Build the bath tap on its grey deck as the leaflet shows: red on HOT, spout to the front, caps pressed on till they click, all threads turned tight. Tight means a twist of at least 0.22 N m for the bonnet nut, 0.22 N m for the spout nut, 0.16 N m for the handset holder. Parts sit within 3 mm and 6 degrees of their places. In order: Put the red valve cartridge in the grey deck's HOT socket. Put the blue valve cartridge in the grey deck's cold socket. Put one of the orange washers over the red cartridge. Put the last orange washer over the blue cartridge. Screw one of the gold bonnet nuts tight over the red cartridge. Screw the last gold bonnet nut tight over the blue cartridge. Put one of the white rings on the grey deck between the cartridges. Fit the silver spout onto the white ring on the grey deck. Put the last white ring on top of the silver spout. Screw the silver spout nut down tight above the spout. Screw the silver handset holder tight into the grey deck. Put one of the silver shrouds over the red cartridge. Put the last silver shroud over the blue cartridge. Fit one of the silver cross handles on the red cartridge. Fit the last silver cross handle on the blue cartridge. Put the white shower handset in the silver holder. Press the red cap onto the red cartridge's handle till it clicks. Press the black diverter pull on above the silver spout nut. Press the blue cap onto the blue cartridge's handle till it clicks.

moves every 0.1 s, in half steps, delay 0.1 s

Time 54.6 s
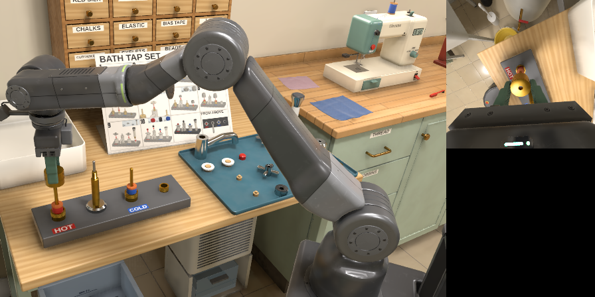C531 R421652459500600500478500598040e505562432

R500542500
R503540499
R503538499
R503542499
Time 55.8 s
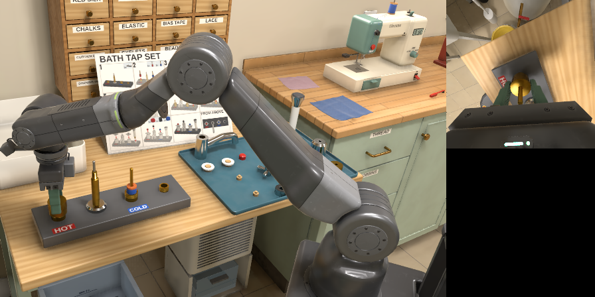C531 R421672459500600500483500598040e499570433

R503500499500604500500
R503498499500606500500
R503498499500606500500
R503498499500606500500
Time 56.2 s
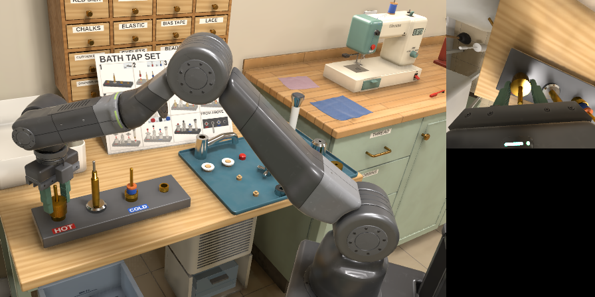C531 R421672459500600500550500587040e499570433

R503498499500606500500
R503498499500606500500
R503498499500606500500
R503498499500606500500
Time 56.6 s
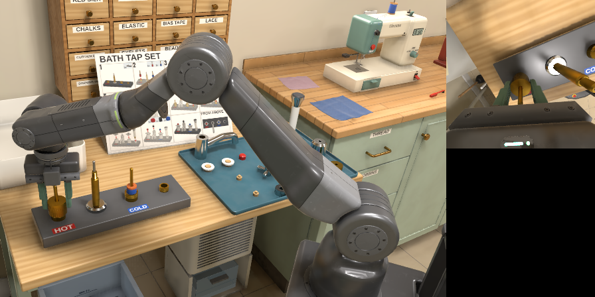C531 R421672460500600500597500524040e499570433

R503498499500606500500
R503498499500606500500
R503498499500606500500
R503498499500606500500
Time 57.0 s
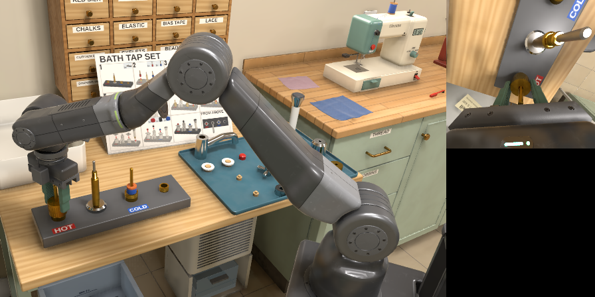C531 R421672460500600500579500438040e499570433

R503498499500606500500
R503498499500600500500
R503498499500562500500
R503498499500522500500
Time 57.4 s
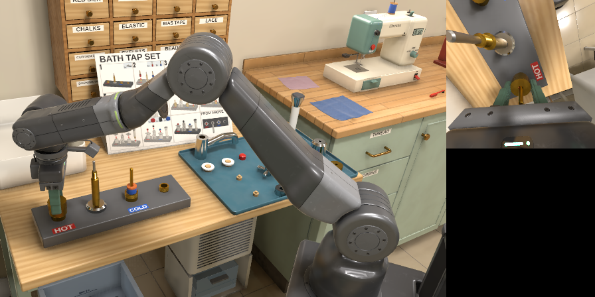C531 R421672459500600500516500401040e499570433

hold
hold
R503498499500498500510
R503498499500498500508
R503498499500500500500
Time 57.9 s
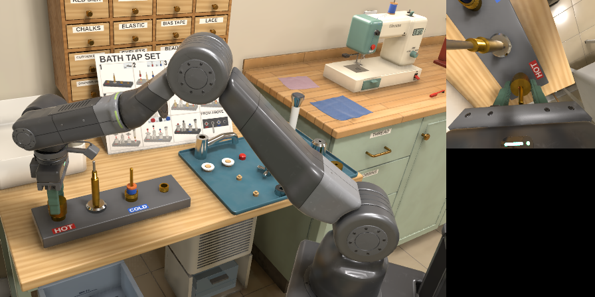C531 R421672459500600500512500401040e499569433

hold
hold
hold
R500498500500492500500
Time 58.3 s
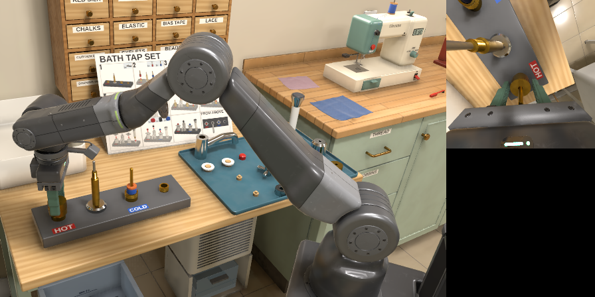C531 R421672459500600500512500401048e499569433

R500498500500456500500
R503500499500418500500
R503500499500402500500
R502498501500398500500
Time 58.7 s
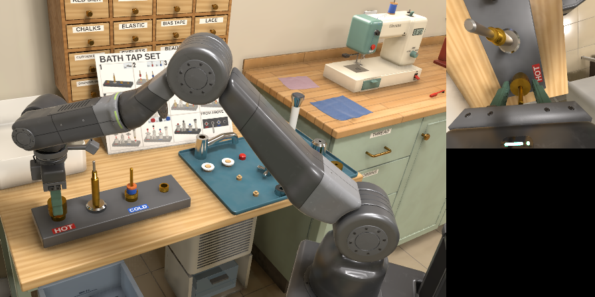C531 R421672459500600500543500410048e499570433

R502498501500396500500
R503498499500398500500
R503498499500398500500
R502498501500396500500
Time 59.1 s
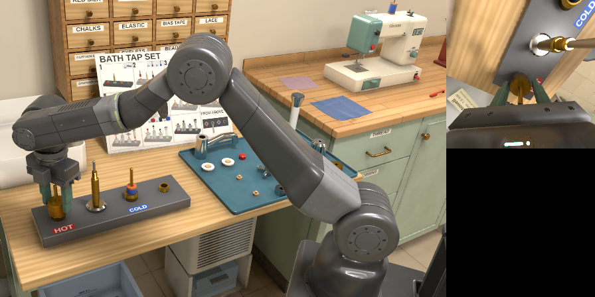C531 R421672459500600500594500466048e499570433

R502498501500398500500
R503498499500398500500
R501498498500398500500
R500498500500398500500
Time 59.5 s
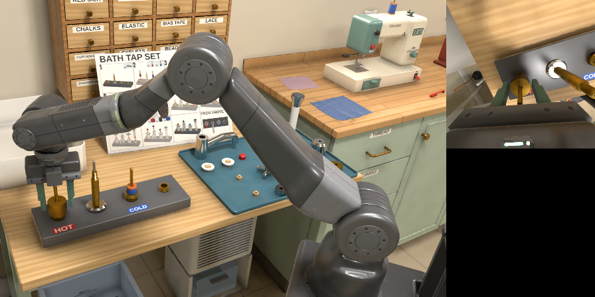C531 R421672459500600500590500543048e499569433

R502498501500396500500
R503498499500396500500
R503498499500398500500
R503498499500398500500
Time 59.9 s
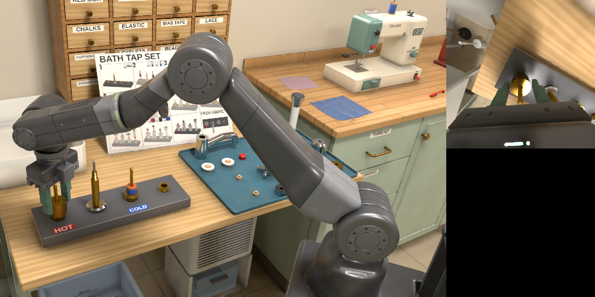C531 R421672459500600500533500594048e499569433

R502498501500398500500
R502498501500398500500
R502500501500396500500
R503498499500396500500
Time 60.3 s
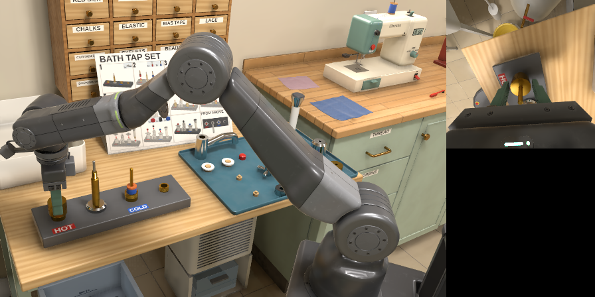C531 R421672459500600500457500590048e499569433

R503498499500398500500
R501498498500398500500
R500498500500398500500
R502498501502398501500
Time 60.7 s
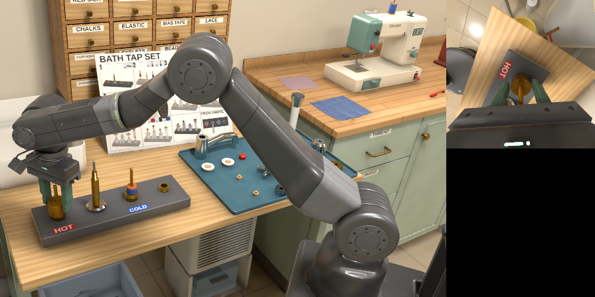C531 R421672459500600500410500543048e499570433

R503498499502398501500
R503498499500396500500
R502498501500396500500
R502500501500404500500
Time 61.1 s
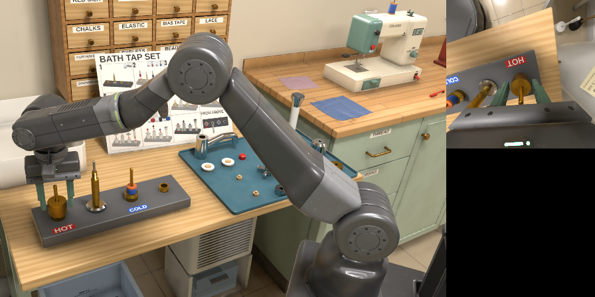C531 R421672459500600500410500457048e499570433

R503498499500442500500
R503498499500480500500
hold
hold
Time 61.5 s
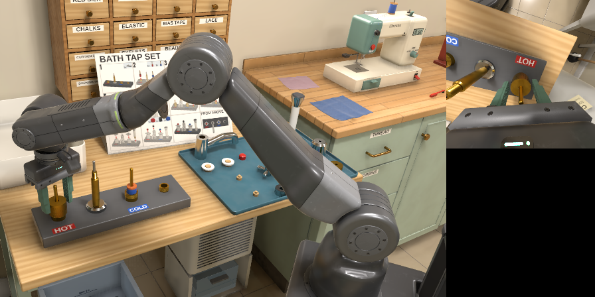C531 R421672459500600500438500421048e499570433

R500498500499502502460
R500498500499500502460
R503498499500500500460
hold
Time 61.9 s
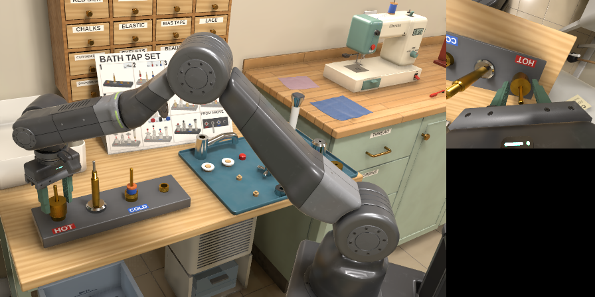C531 R421672459500600500438500421048e499569433

hold
hold
hold
hold
R502498501500500500490
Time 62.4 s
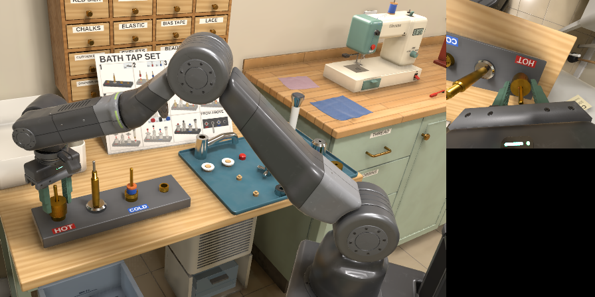C531 R421672459500600500438500421040e499569433

R502498501500500500490
R502498501500508500490
R502498501500544500500
R502498501500582500500
R502500501500600500500
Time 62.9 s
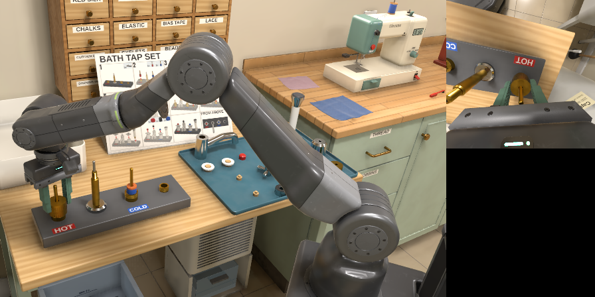C531 R421672459500600500428500431040e499569433

R502500501500602500500
R502500501500602500500
R502500501500602500500
R503500499500604500500
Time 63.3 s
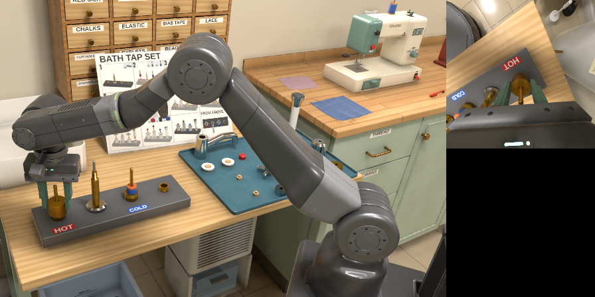C531 R421672459500600500400500491040e499570433

R503500499500604500500
R503500499500602500500
R504500501500602500500
R504500501500604500500
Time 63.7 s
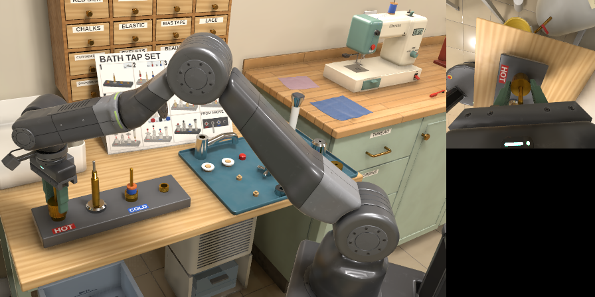C531 R421672459500600500430500571040e499570433

R504500501500604500500
R504500501500602500500
R504500501500602500500
R503500499500604500500
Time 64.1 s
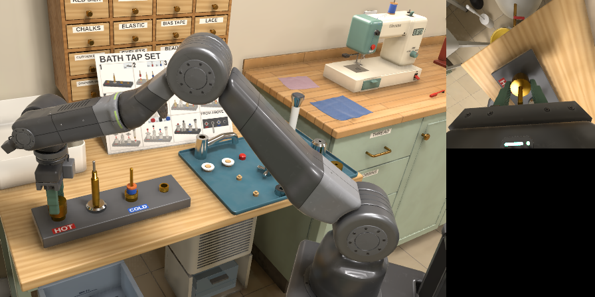C531 R421672459500600500501500600040e499570433

R503500499500604500500
R503500499500602500500
R504498498500602500500
R504498498500604500500
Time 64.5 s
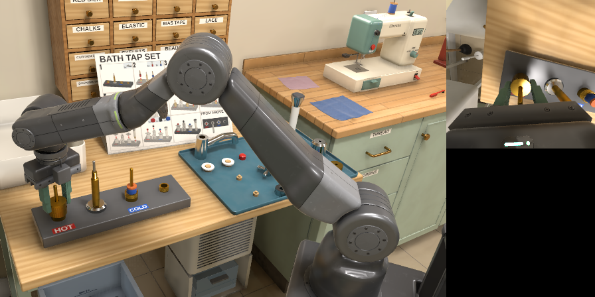C531 R421672460500600500571500570040e499570433

R504498498500604500500
R504498498500602500500
R503498499500602500500
R503498499500602500500
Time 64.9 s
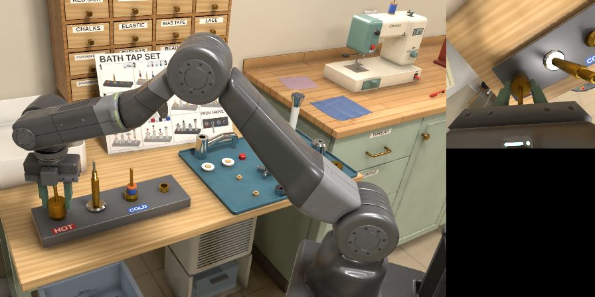C531 R421672460500600500600500499040e499570433

R501498498500604500500
R501498498500604500500
R501498498500602500500
R501498498500602500500
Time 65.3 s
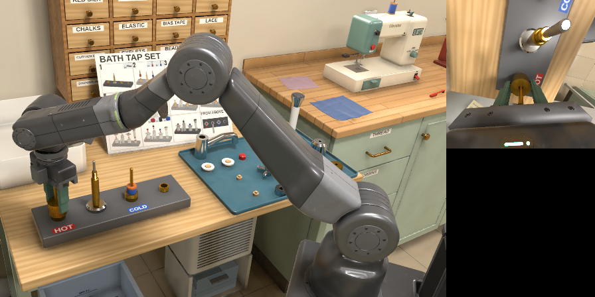C531 R421672460500600500576500435040e499570433

R501498498500596500500
R501498498500560500500
hold
hold
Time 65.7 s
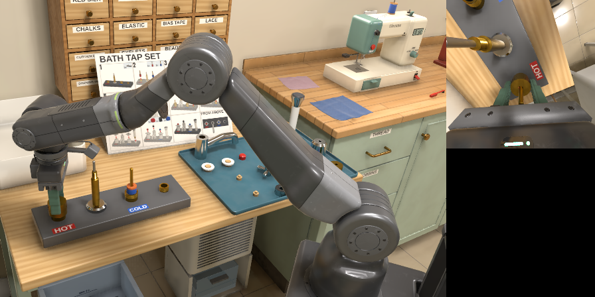C531 R421672459500600500513500401040e499570433

R501498498500500500500
hold
R501498498500500500510
R501498498500500500508
hold
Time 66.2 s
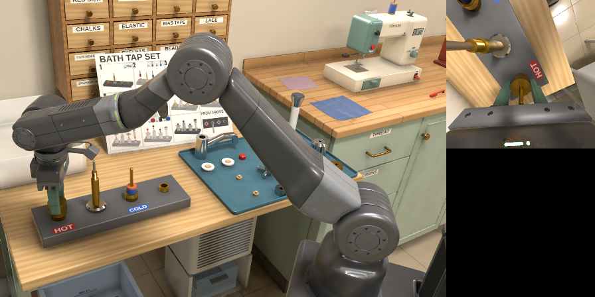C531 R421672459500600500511500401044e499570433

hold
R502500501500492500500
R502500501500456500500
R502498501500416500500
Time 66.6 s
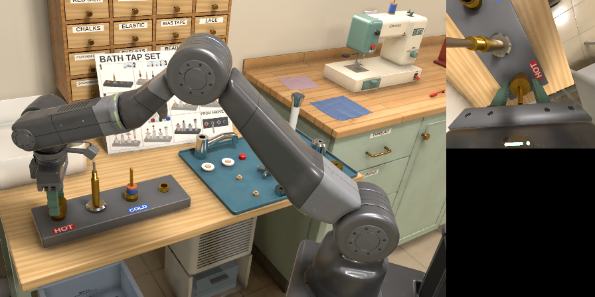C531 R421672459500600500513500401048e499570433

R503498499500400500500
R503498499499398502500
R502498501499398502500
R502498501500398500500
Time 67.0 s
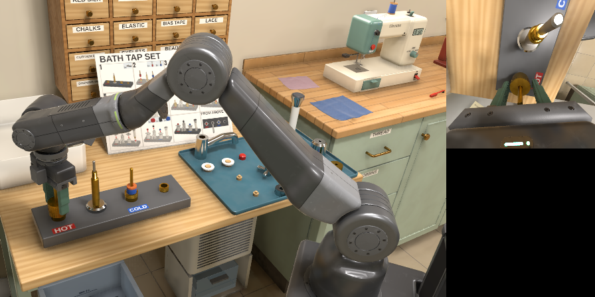C531 R421672459500600500574500433048e499570433

R503498499500396500500
R503498499500396500500
R502498501500398500500
R502498501500398500500
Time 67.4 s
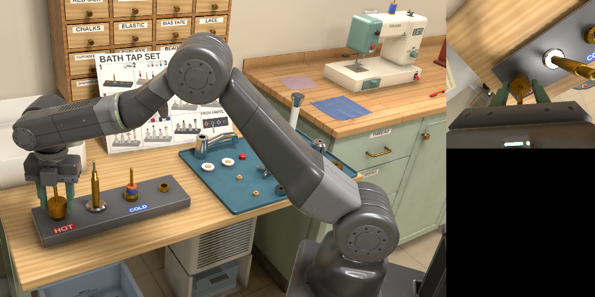C531 R421672459500600500599500514048e499570433

R503498499500398500500
R503498499500398500500
R501498498500396500500
R500498500500396500500
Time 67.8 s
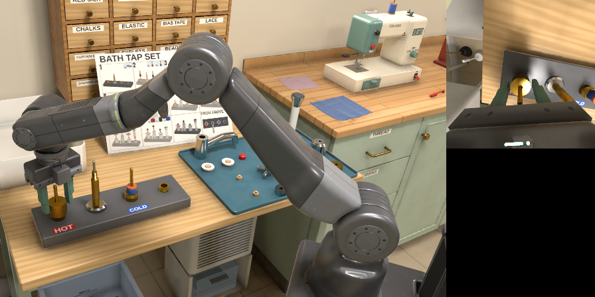C531 R421672459500600500560500580048e499570433

R502498501500398500500
R502498501500398500500
R503498499500398500500
R503498499500398500500
